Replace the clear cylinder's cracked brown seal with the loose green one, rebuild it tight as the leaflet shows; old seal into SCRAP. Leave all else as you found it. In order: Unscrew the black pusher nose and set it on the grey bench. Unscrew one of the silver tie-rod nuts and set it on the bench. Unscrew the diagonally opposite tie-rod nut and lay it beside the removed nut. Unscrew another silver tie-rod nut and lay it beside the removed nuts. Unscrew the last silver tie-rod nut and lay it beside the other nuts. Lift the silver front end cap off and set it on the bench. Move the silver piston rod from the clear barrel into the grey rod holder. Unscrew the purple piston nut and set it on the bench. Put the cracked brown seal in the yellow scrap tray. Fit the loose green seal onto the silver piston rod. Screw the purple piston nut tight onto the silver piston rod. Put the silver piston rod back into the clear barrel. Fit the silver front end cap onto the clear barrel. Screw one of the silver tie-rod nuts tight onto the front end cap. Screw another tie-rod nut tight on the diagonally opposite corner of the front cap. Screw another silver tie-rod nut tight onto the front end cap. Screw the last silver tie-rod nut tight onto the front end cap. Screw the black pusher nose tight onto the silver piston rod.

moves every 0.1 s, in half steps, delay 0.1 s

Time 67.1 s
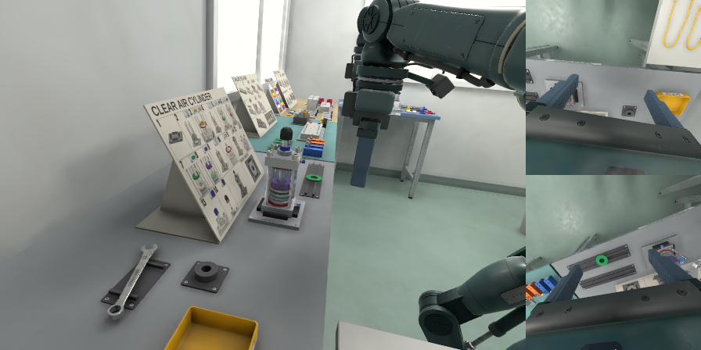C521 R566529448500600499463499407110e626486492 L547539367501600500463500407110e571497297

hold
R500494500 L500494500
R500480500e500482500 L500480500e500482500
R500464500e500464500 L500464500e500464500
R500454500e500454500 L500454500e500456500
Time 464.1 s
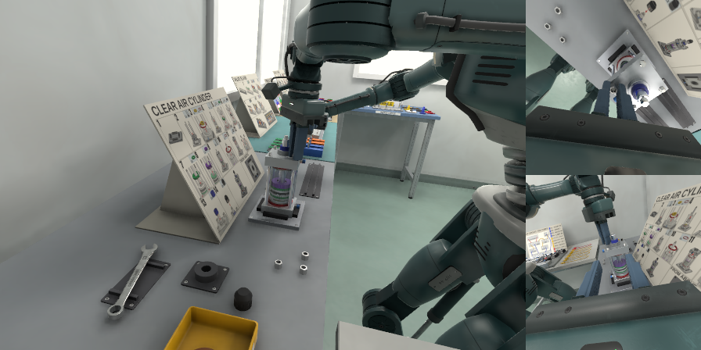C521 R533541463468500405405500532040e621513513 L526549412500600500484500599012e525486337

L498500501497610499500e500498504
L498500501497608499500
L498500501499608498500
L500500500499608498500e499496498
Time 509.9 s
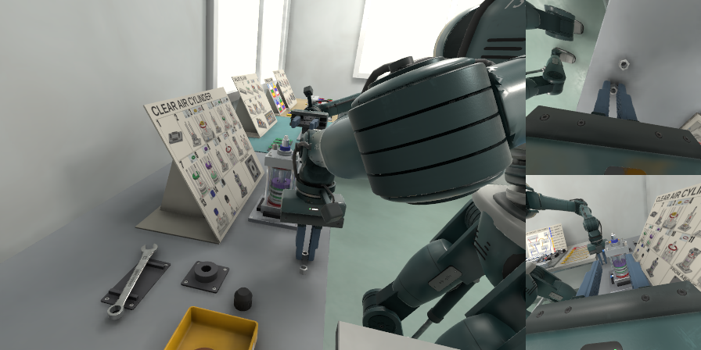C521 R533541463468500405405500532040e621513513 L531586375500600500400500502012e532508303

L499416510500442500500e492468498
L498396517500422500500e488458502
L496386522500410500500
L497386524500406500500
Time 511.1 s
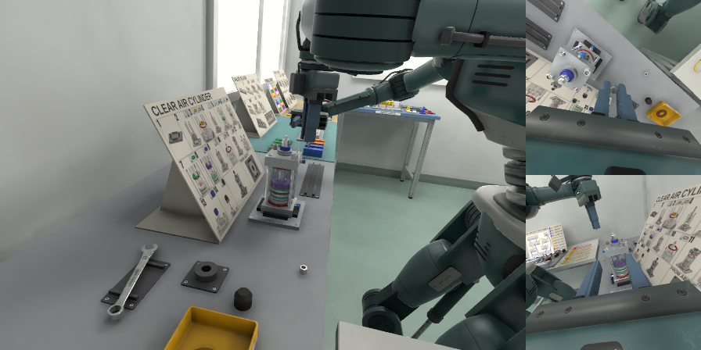C521 R533541463468500405405500532040e621513513 L529535405501600499537499407012e525488334

L499514603501408502500e516500596
L500530580504416503500e517510577
L499536544504438503500e510514540
L498532513503464501500
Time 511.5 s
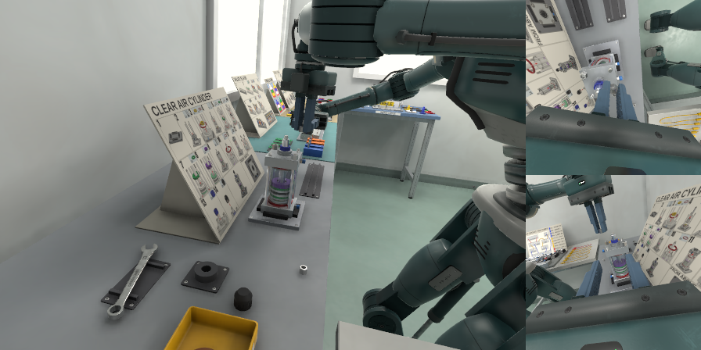C521 R533541463468500405405500532040e621513513 L530538426500600499586499449012e528489351

L498520501503484501500
hold
hold
hold
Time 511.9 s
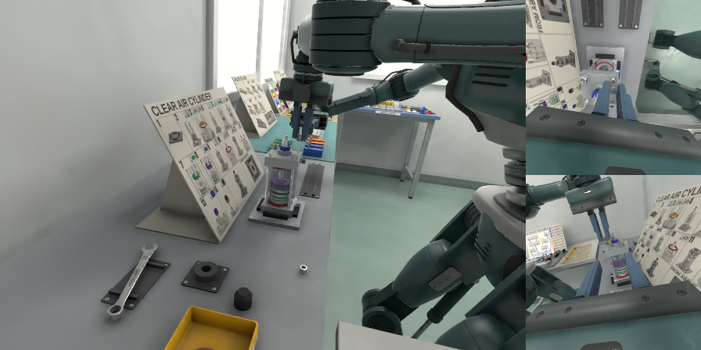C521 R533541463468500405405500532040e621513513 L529542426500600500591500459012e528490350

L499516498500490500500
L499530498500482500500
L500528500500486500500
L500516500500494500500
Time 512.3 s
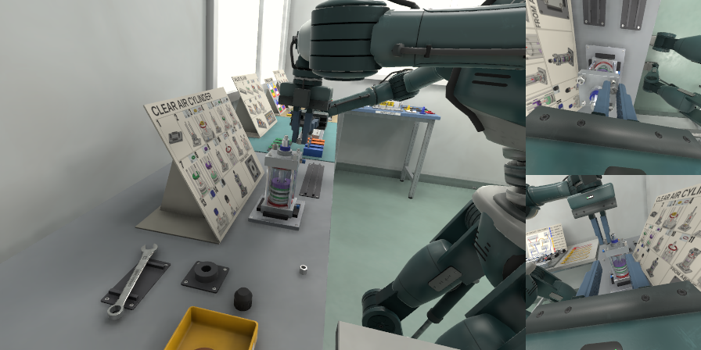C521 R533541463468500405405500532040e621513513 L529546426500600500594500467012e528493350

L500510500
L500508500
hold
hold
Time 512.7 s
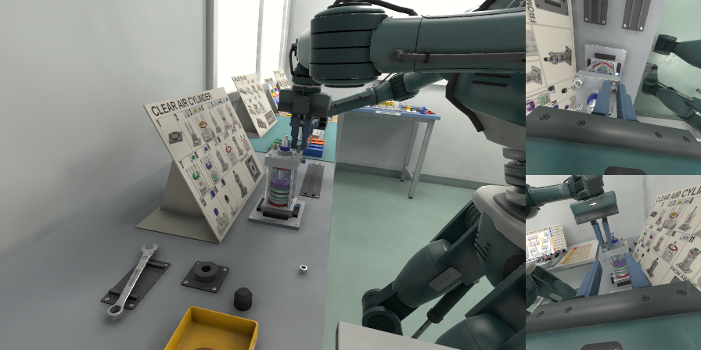C521 R533541463468500405405500532040e621513513 L529548426500600500595500468012e528494350

L500502500498498501500
L500504500
hold
hold
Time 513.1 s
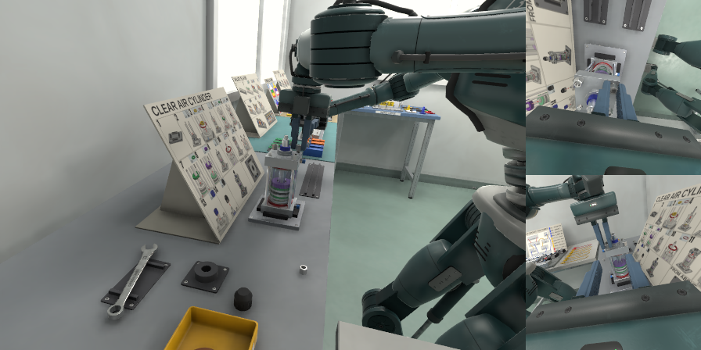C521 R533541463468500405405500532040e621513513 L529548426500600500595500469012e528494351

L500504500500546500500
L500504500497594499500
L500504500497610499500e500492500
L500504500499610498500
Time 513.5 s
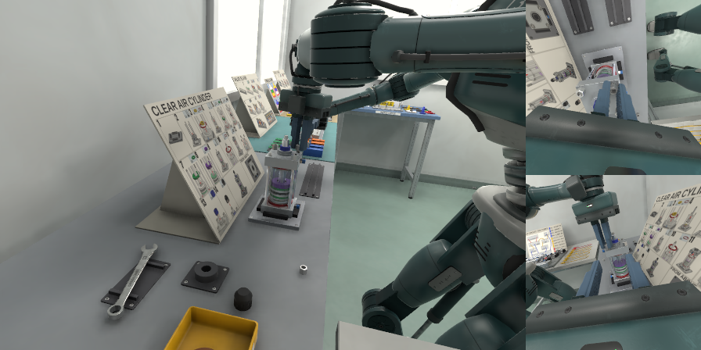C521 R533541463468500405405500532040e621513513 L529548426500600500564500423012e528493351

L502504499499610498500
L502504499497610499500
L502504499497610499500e499490498
L502504499497610499500
